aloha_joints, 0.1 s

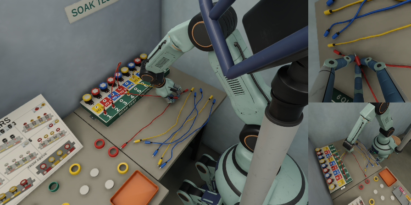R joints -2 24 111 -31 55 -35, 374 -89 19, -24 -43 -87, 44 75 -49, 16, tips 0 -23 148, 6 6 148, -15 4 148. Torso joints 169. Base. Camera -1 489 781, 43 -49 -76, -77 -64 -3
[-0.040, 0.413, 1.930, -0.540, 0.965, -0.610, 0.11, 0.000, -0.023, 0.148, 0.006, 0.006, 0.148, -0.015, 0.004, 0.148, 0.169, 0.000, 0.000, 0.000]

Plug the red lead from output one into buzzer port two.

[-0.104, 0.498, 1.856, -0.628, 1.128, -0.505, 0.13, 0.000, -0.026, 0.144, 0.017, 0.006, 0.148, -0.004, 0.009, 0.144, 0.169, 0.000, 0.000, 0.000]
